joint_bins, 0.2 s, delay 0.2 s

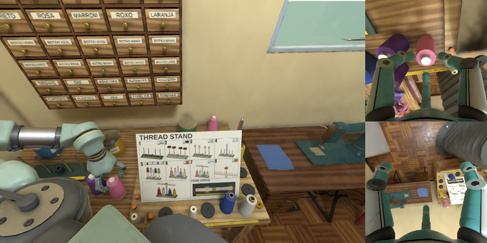R joints 155 56 -114 102 -110 149 76, 337 -337 1405, 0 0 -100, 0 100 0, 142, tips 0 -82 147, 71 41 147, -71 41 147. L joints 76 107 -106 135 -131 79 -23, 189 464 967, -2 -1 -100, 85 -53 -1, 55, tips 0 36 146, 31 -18 147, -30 -17 147. Torso joints 489. Base. Camera 93 49 1534, 63 43 -65, 57 -82 0

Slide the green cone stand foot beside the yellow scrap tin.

128 128 128 128 128 128 128 255 128 128 128 128 128 128 128 128 128 128 128 129 128 128 129 128 111 128 128 128 128 128 128 128 128 128 128 128 128 128
